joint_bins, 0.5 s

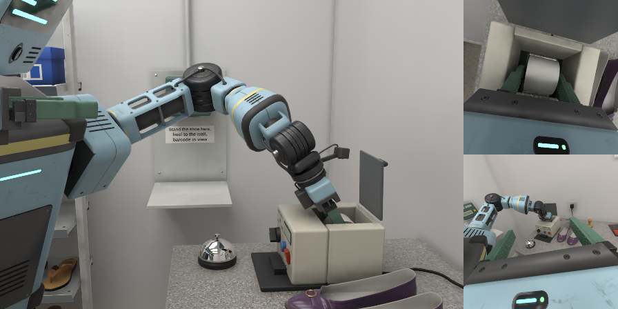R joints 90 24 -26 141 -112 68 30, 354 -4 378, 34 94 -7, 94 -34 2, 110. L joints -17 122 27 100 -99 57 74, 564 492 97, 41 29 -87, 58 -82 0, 64. Torso joints 429. Camera 849 -407 433, -51 84 -19, 85 52 0

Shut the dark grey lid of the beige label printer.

128 128 128 128 128 128 128 255 153 132 134 119 156 152 103 171 128
